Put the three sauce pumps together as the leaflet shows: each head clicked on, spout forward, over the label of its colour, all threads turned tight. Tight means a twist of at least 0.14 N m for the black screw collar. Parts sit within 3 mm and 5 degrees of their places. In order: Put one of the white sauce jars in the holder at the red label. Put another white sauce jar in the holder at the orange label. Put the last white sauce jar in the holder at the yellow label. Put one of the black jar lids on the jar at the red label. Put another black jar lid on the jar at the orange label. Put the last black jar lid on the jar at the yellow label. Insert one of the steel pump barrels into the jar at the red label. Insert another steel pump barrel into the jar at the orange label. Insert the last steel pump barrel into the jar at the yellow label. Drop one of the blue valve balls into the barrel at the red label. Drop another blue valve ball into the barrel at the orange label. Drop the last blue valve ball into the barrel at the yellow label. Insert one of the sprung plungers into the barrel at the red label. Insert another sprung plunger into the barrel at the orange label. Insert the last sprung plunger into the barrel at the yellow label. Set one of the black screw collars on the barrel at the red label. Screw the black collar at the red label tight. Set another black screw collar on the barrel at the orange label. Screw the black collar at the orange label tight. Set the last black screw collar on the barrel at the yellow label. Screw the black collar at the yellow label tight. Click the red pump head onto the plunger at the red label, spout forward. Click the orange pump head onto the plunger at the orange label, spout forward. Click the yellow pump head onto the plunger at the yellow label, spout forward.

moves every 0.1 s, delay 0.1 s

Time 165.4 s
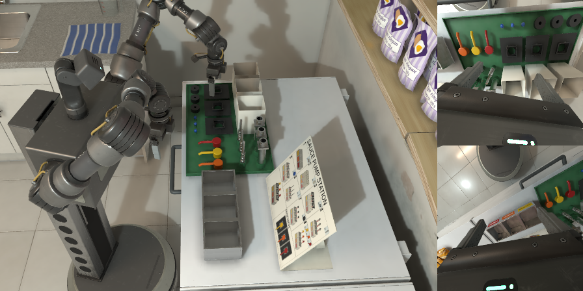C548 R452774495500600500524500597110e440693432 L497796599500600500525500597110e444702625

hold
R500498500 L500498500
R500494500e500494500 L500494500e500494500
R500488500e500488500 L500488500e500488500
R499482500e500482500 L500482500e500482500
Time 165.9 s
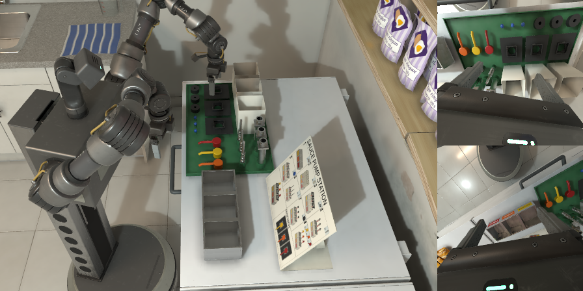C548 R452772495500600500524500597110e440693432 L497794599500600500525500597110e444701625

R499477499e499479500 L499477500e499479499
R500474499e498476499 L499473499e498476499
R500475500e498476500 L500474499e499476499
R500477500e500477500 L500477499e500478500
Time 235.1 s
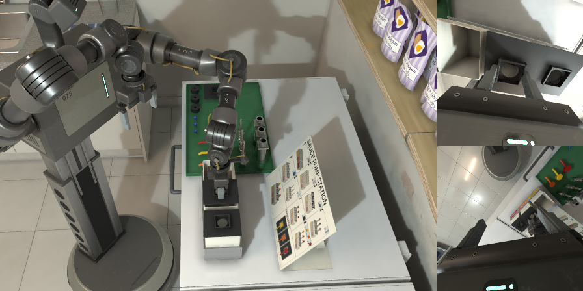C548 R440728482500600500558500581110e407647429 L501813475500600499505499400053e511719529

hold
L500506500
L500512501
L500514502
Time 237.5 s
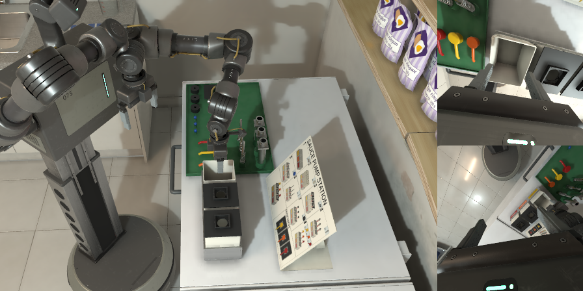C548 R440728483500600500558500581110e407647429 L501812507500600499505499400072e516718560

L497511559
L498511559
L498512559
L499513559
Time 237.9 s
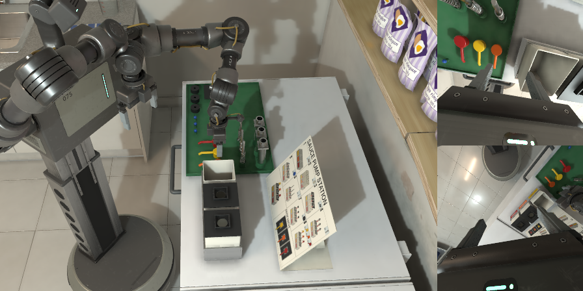C548 R440728482500600500558500581110e407647429 L500817532500600499505499400072e513721585

L498512559
L498512558
L497512559e467497553
L498512558
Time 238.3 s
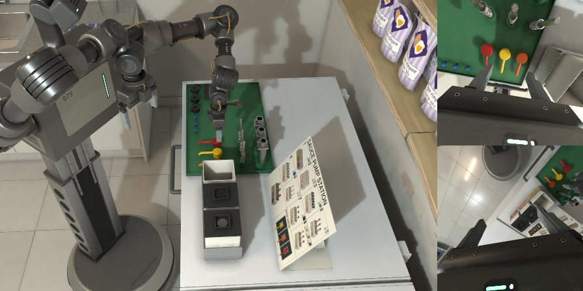C548 R440728482500600500558500581110e407647429 L500822556500600499505499400072e502722610

L499512558
L498512559
L498512559
L498512558
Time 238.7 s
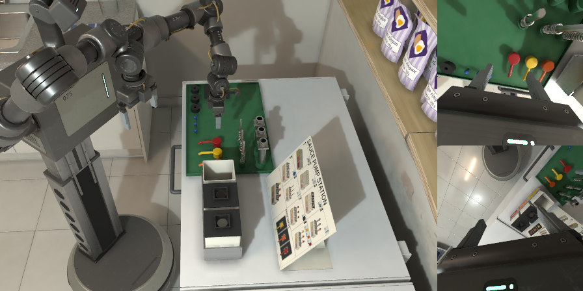C548 R440728482500600500558500581110e407647429 L499827581500600499505499400072e487721629

L498512558
L498512559
L498512559
L499511557
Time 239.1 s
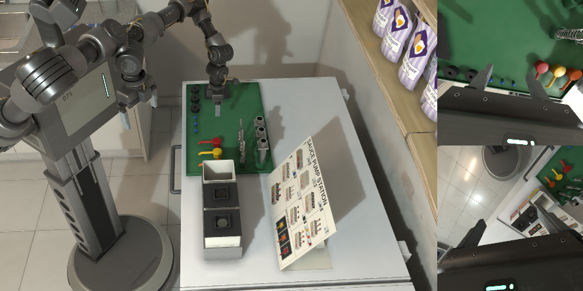C548 R440728482500600500558500581110e407647429 L498832605500600499505499400072e473718640

L499512558e482496509
L498512559e490496506
L498512559e498496501
L498511558e507495497
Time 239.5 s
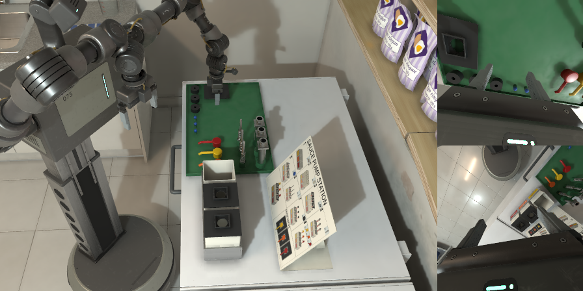C548 R440728482500600500558500581110e407647429 L498837629500600499505499400072e466716644

L498512558e513499493
L499512557e517505490
L499510547e517510490
L499507536
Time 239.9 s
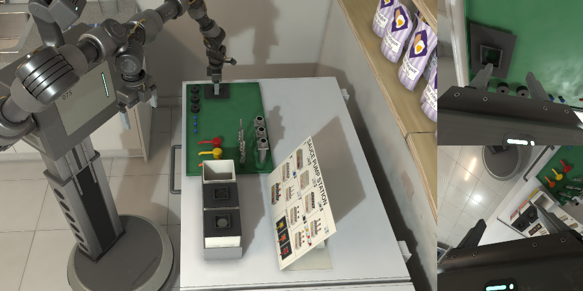C548 R440728482500600500558500581110e407646429 L498842654500600499505499400072e471716642

L499503519
hold
hold
hold
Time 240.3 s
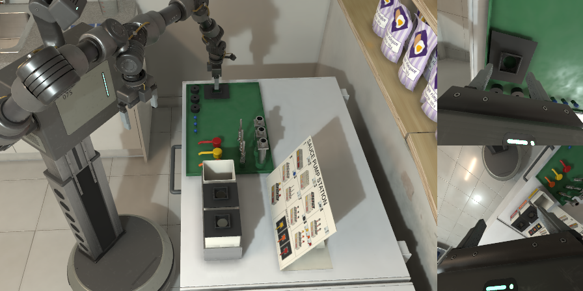C548 R440728483500600500558500581110e407646429 L497844664500600499505499400072e474719639

Re497503501 L500508500e502508499
L501516501
L501523501
L501524501e514526486
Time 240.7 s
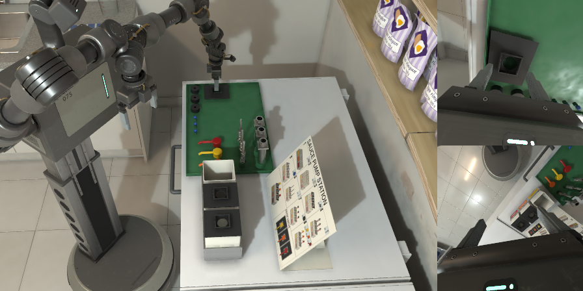C548 R440728482500600500558500582110e407647429 L497847663500600499505499400072e476722638

L500521499e508523490
L499513499
L499505499
hold
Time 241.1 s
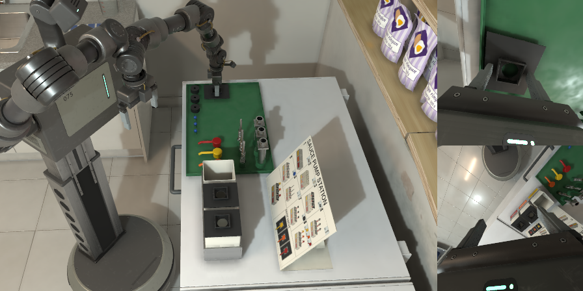C548 R440728482500600500558500581110e406647429 L498856664500600499505499400072e480731634

hold
L500499500500500500476
hold
hold
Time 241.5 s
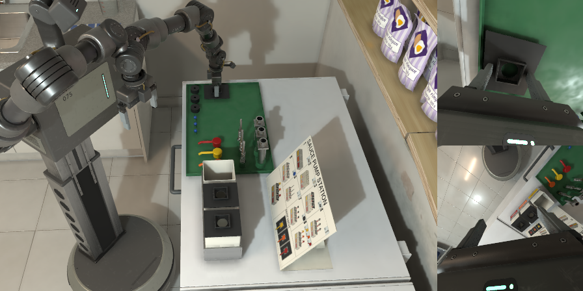C548 R440728482500600500558500581110e407647429 L497856663500600499505499400068e480732634

L500500500
hold
L500500500500500500494
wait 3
L500488498
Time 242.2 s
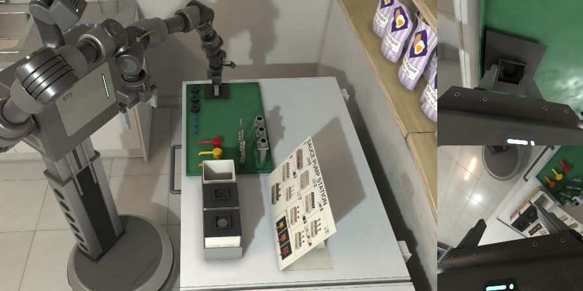C548 R440728482500600500558500581110e407647429 L498856664500600499505499400053e480732634

L500476494
L500469478
Re499500500 L499470460e483464514
L500475448
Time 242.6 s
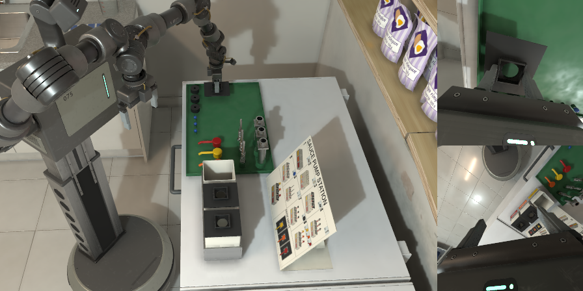C548 R440728483500600500558500581110e407647429 L498847658501600499505499400053e476722638

L501481445
L502486442
L502486443
L501486443
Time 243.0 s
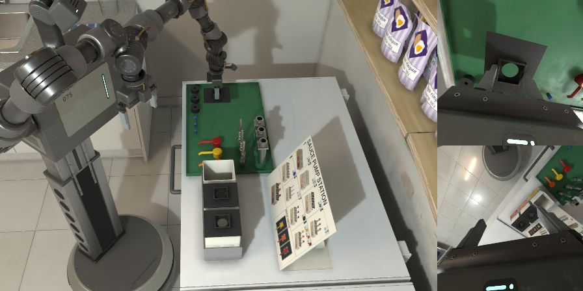C548 R440728482500600500558500581110e406647429 L498839635500600500505500400053e472713641

L501486444
L500487443
L501486443
L501486442
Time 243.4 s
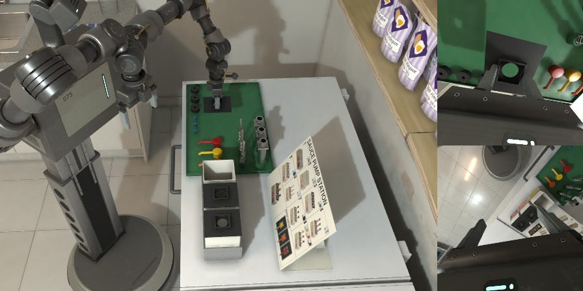C548 R440728482500600500558500581110e406647429 L498833612500600499505499400053e473713640

L501486443
L501487443
L501487443
L501487443
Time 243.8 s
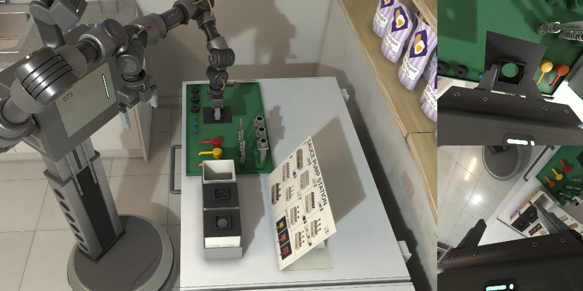C548 R440728482500600500558500581110e406647429 L499828588500600499505499400053e480719635

L500486443e531521468
L501486444e533518462
L502486444e534515457
L500487443e534513451
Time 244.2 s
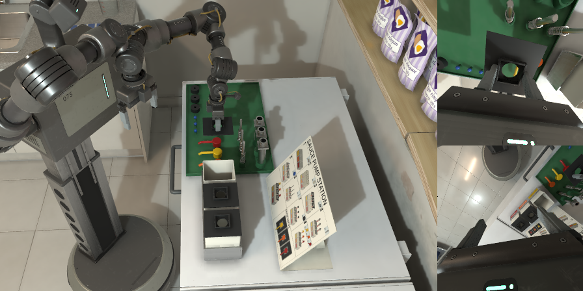C548 R440728482500600500558500581110e406647429 L499822565500600499505499400053e492728623

L500487443e535502445
L500487443e534492441
L501487443e530486438
L501490442e526481435
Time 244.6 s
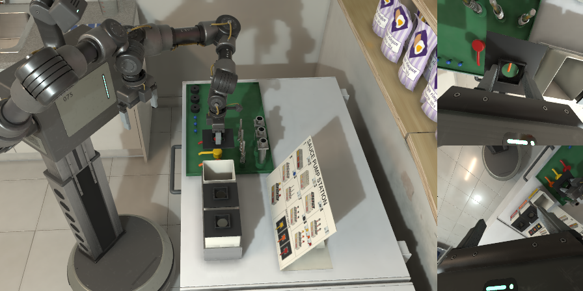C548 R440728482500600500558500581110e406647429 L499817541500600499505499400053e506729601

L501493442e521477433
L501496442e516475433
L501497444e509484437
L500497453
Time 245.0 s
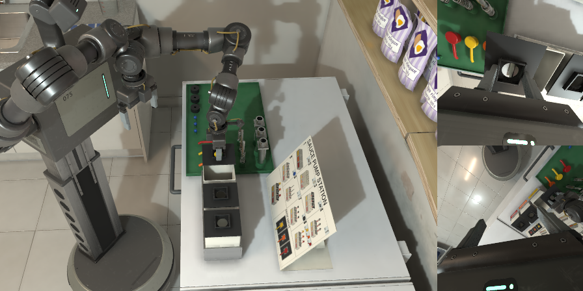C548 R440728482500600500558500581110e407647429 L499814517500600500505500400053e515721573

L500498464
L500500481
hold
hold
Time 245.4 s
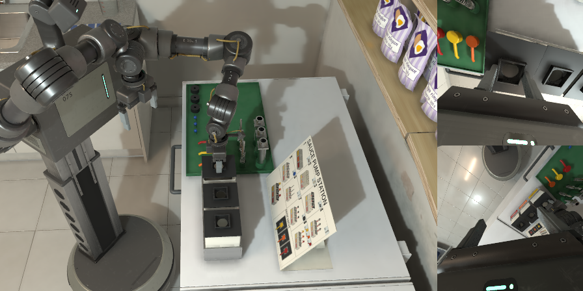C548 R440728482500600500558500581110e406647429 L499814504500600500505500400053e516719557

hold
hold
hold
L499505500
